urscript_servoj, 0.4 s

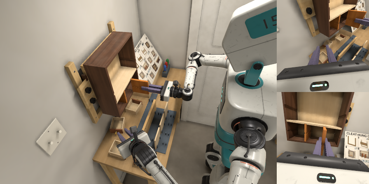R joints 68 29 -96 120 -25 -92 94, 569 -69 297, 100 2 0, 2 -100 0, 12. L joints 72 82 -69 115 94 -36 -7, 553 270 308, 68 -50 -53, -60 -80 0, 28. Torso joints 396. Base. Camera 239 642 1040, 33 -63 -70, -93 -36 -11
servoj([1.1874, 0.5072, -1.6694, 2.1020, -0.4291, -1.6022, 1.6389]) # right
rq_move(232) # right
servoj([1.2575, 1.4226, -1.1986, 2.0018, 1.6485, -0.6326, -0.1150]) # left
rq_move(200) # left
set_torso([0.396])
set_base([0.000, 0.000, 0.0000])

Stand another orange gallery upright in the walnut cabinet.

servoj([1.1939, 0.5043, -1.6495, 2.0443, -0.4148, -1.5435, 1.6456]) # right
rq_move(255) # right
set_base([0.000, 0.000, -0.0001])
